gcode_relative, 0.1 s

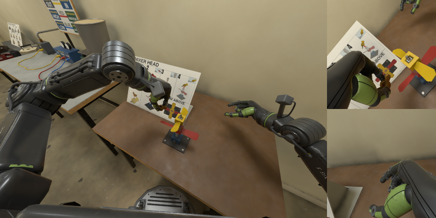R 461 -281 159, 41 71 -57, 86 -50 -1, 34, tips 15 13 124, 15 80 126, 7 44 74, -10 40 66, -22 39 60. L 395 30 231, 1 0 -100, -73 68 -1, 6, tips 15 -31 124, 16 -60 125, 7 -45 63, -11 -43 56, -22 -42 51. Base. Camera 101 3 528, 68 4 -73, 6 -100 0

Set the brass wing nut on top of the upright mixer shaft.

T1 G91 G1 X0.0 Y0.0 Z0.0 A0.0 B0.0 C0.0 S33.4
T2 G91 G1 X-4.4 Y-17.8 Z3.7 A-0.1 B0.0 C3.7 S0.0
